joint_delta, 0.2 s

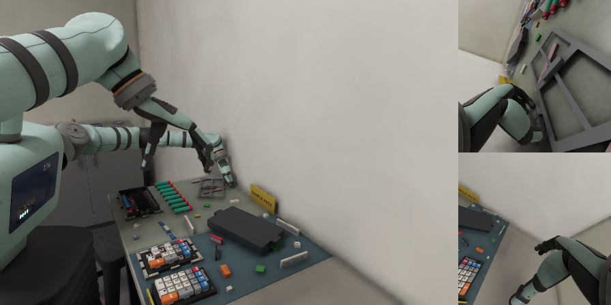R joints 130 83 -73 116 -120 108 -152, 480 -199 1139, 0 0 -100, 100 0 0, 81, tips 13 -10 103, 18 89 104, 3 90 105. L joints 64 69 -47 49 143 -79 -77, 632 459 805, 29 8 -95, -25 97 1, 10, tips 14 -23 90, 15 -55 92, 6 -36 63. Torso joints 154. Base. Camera 524 -631 1297, 9 95 -30, 100 -9 2

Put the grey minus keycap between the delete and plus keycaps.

L511486503472510466483493t500495500i500504500m500500500 B500500500
